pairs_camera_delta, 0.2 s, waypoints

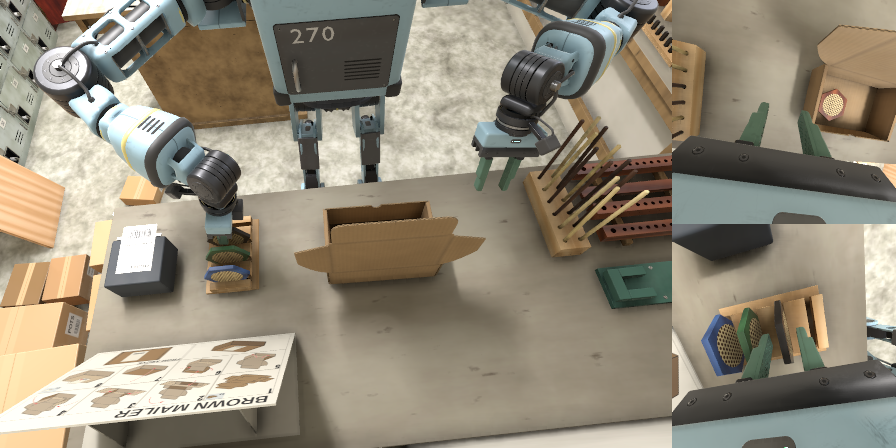R -249 16 853, -17 47 86, -10 -88 46, 34. L 307 -80 758, -4 75 66, -100 2 -8, 40. Base. Camera 840, -4 -46 -89

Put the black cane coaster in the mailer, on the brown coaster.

R: position x=-1 y=+3 z=+5 rotation rx=-0.1 ry=+0.0 rz=-0.1 | L: position x=+0 y=+0 z=+0
